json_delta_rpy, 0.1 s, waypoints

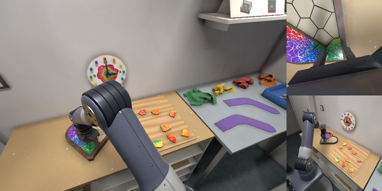R 490 261 50, -1 -1 -100, -66 -75 1, 55. Base. Camera 22 126 709, 73 -26 -63, -34 -94 0

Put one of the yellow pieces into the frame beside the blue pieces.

{"arm": {"position": {"x": -2.0, "y": -6.5, "z": 10.1}, "rotation": {"roll": 0.0, "pitch": -0.4, "yaw": 0.0}}, "base": {"forward": 0.0, "left": 0.2, "turn_left": 0.0}}
